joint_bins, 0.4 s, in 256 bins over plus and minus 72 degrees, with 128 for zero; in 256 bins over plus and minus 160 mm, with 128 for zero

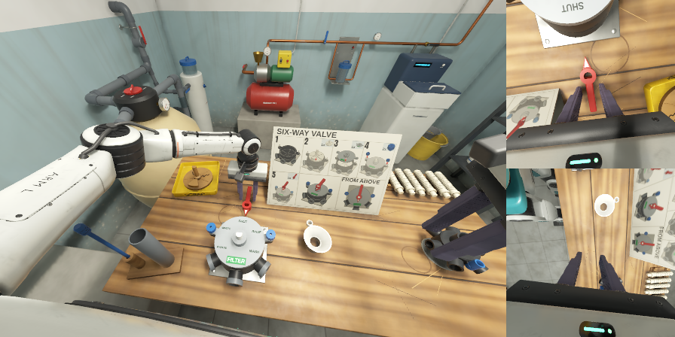R joints 117 75 -98 131 107 -99 -22, 320 -300 278, 0 0 -100, 98 -19 0, 42. L joints 80 15 -104 65 90 -74 -126, 526 93 26, -5 1 -100, -4 100 2, 41. Torso joints 396. Base. Head 9 46. Camera 150 12 586, 68 11 -72, 16 -99 0

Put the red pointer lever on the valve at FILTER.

128 128 128 128 128 128 128 84 127 127 128 126 128 129 127 3 128 128 128 128 128 128
